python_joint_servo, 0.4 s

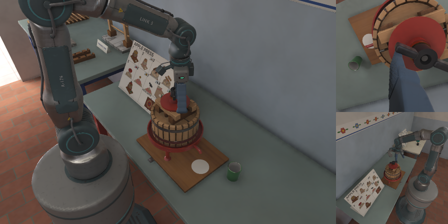R joints 7 -1 121 0 59 24, 410 -49 329, 1 0 -100, 53 85 1, 90. Torso joints 102. Base. Camera -19 -646 904, 40 63 -66, 84 -55 -2
arm.servo_j([0.129, -0.011, 2.114, 0.004, 1.027, 0.422])
arm.gripper.move(0.090)
torso.move(0.102)
base.move(0.000, 0.000, 0.000)

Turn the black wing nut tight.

arm.servo_j([-0.027, -0.102, 2.213, -0.003, 1.024, 0.581])
